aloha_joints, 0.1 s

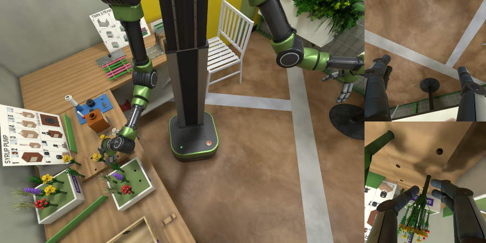R joints 23 0 79 -64 -84 -48, 408 -534 82, 17 -55 -82, 71 65 -29, 22, tips 0 -20 146, 12 19 147, -12 19 146. L joints 65 32 64 -38 -110 -74, 253 740 190, 0 0 -100, -100 0 0, 126, tips 0 75 145, 12 -74 147, -12 -74 147. Torso joints 799. Base. Camera 751 -83 942, -51 0 -86, 13 99 -8
[1.134, 0.551, 1.110, -0.668, -1.919, -1.286, 1.00, 0.000, 0.075, 0.145, 0.012, -0.074, 0.147, -0.012, -0.074, 0.147, 0.408, 0.008, 1.376, -1.119, -1.458, -0.832, 0.18, 0.000, -0.020, 0.146, 0.012, 0.019, 0.147, -0.012, 0.019, 0.146, 0.799, 0.000, 0.000, 0.000]

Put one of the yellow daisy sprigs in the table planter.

[1.134, 0.551, 1.110, -0.668, -1.918, -1.285, 1.00, 0.000, 0.075, 0.145, 0.012, -0.074, 0.147, -0.012, -0.074, 0.147, 0.423, 0.024, 1.347, -1.125, -1.439, -0.827, 0.18, 0.000, -0.020, 0.146, 0.012, 0.019, 0.147, -0.012, 0.020, 0.147, 0.799, 0.000, 0.000, 0.000]
